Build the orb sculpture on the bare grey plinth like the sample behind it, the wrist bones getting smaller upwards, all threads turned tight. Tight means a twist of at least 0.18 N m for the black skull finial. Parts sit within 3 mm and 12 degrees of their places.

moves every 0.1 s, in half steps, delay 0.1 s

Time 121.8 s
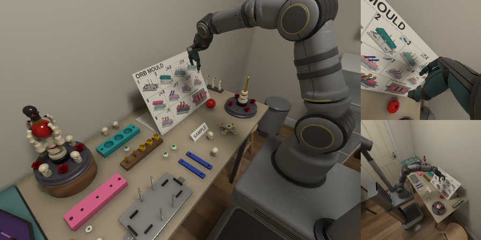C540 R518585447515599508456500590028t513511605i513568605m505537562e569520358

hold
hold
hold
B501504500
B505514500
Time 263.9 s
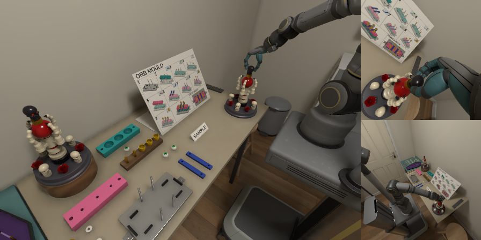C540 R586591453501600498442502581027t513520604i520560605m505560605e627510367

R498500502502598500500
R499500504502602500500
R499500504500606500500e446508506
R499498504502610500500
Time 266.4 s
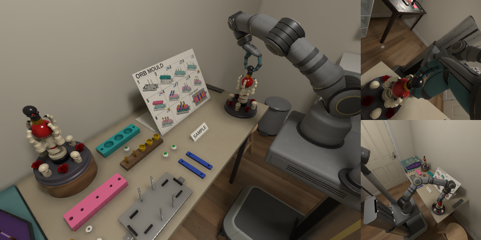C540 R586591454501600500575499434030t512517604i520558605m505559605e580540394

R498498500500490502500t500499500i500503500m500503500
R498500500500484502500t500497500i500504500m500504500
R498500500500468500500t500495500i500506500m500505500
R500498500500446500500t501496500i500505500m500504500
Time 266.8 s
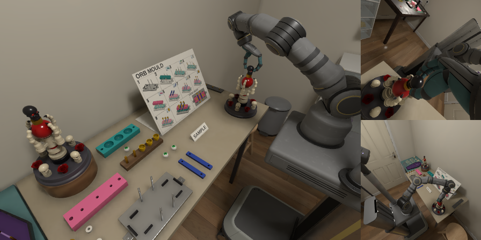C540 R586591454500600500579500439035t512515604i520562605m505563605e580540392

R500498500500414500500t501498500e504462433
R500498500500384500500i500502500
R500498498500364500500
R500498498500354500500e559418394
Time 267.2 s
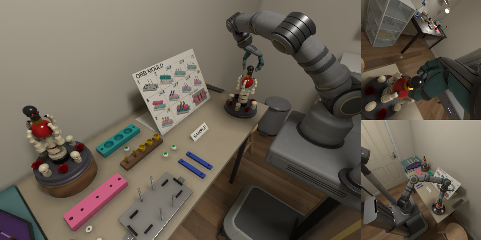C540 R586591454500600500598500480042t513512604i520566605m505566605e580535384

R500498498500350500500
R500500498500350500500e618408423
R500500498502354500500
R500502498500358500500
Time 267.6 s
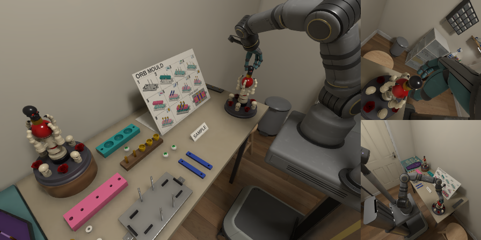C540 R586590454500600500583500556042t513512604i520566605m505566605e591522368

R500506498500360500500e630450474
R498510498498360500500e608468477
R498508498500368500500
R500502500502380500500
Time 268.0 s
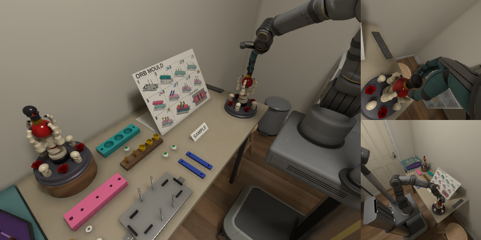C540 R586591453500600499520501598042t513512604i520566605m505566605e612512363

R503500504504390499500
R505500505502398500500
R503500506502400500500
R503498506502398500500
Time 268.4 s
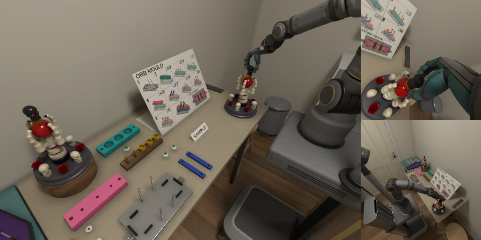C540 R586591453500600499462501592042t513512604i520567605m505566605e623510364

R501498506502392500500
R501498506502380502500
R499498506502366502500
R499498506503356504500
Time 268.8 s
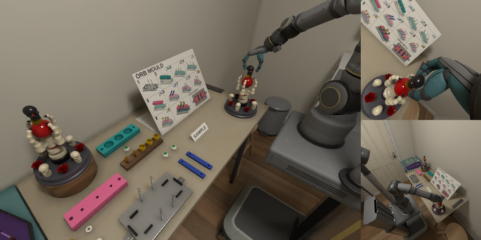C540 R586591453501600499417502555042t513512604i520567605m505566605e627510372

R501498504503352504500
R501498504500350502500
R502500502500350500500
R500500502498350500500e487556613
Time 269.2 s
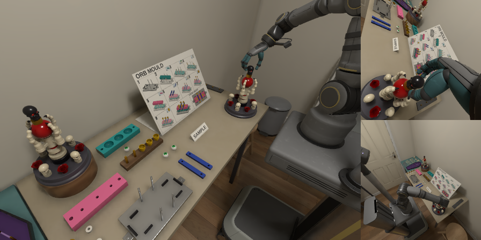C540 R586590454500600501402501479042t513512604i520567605m505566605e625514389

R498500502498350500500
R500500502498352500500
R498500502498352500500
R498500500500352500500
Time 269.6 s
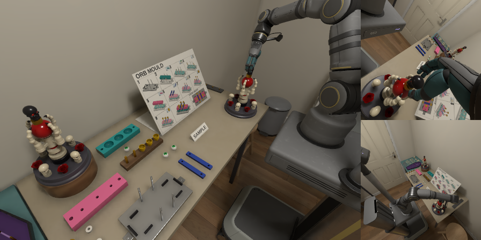C540 R586591454500600500448500414042t513512604i520567605m505566605e623522406

R496500503500354500500
R498498500500370500500
R498498500498390498500
R498498500500428498500
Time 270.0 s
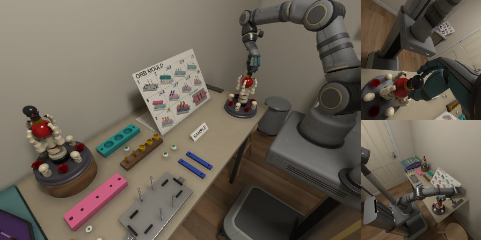C540 R586591454500600500522500402042t513512604i520567605m505566605e616529413

R498498500500460498500
hold
hold
R500500500
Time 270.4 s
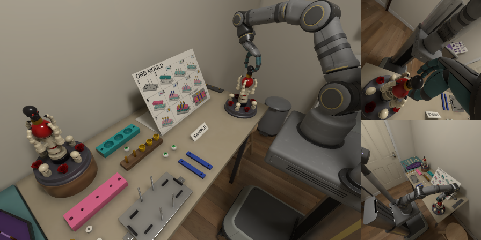C540 R586591454500600500545500411042t513512604i520567605m505566605e613530413

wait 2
Rt500503500i500497500m500498500
Rt500509500i500492500m500492500
Rt500512500i500488500m500488500
Rt500511500i500489500m500489500
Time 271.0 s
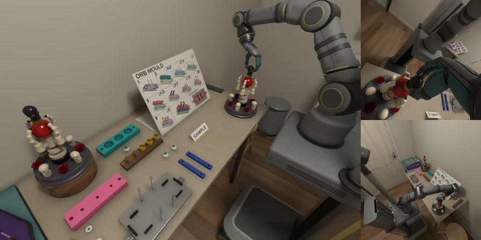C540 R586591454501600500545500411033t513516604i520562605m505562605e613530412

Rt500502500i500501500m500501500
Rt500507498i499500499m500501499
Rt501511497i499498499m500499498
Ri499496499
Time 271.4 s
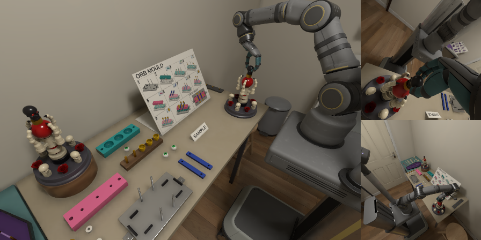C540 R586591454501600500545500411029t513519605i520560605m505559605e613530412

R500500500500504500500t501513497i499493498m500494498
R500498500500522500500m500494499
R502498500500548502500i499493499
R502498500500584502500m500495499
R502500500500614500500
